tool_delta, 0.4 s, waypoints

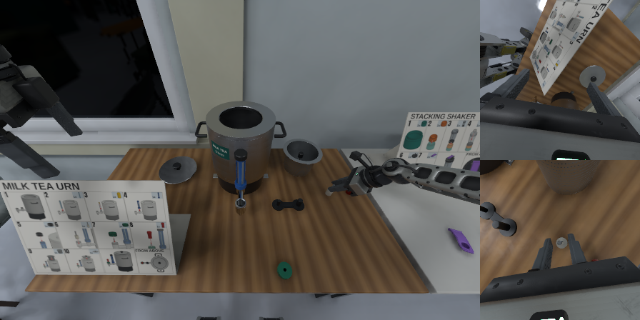R 374 523 376, -39 85 36, 67 0 74, 30. L -329 192 225, 0 100 0, -34 0 94, 110. Base. Head 0 45. Camera 582, 0 71 71, 100 0 0

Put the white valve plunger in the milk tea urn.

R500500500500500500470 E500499
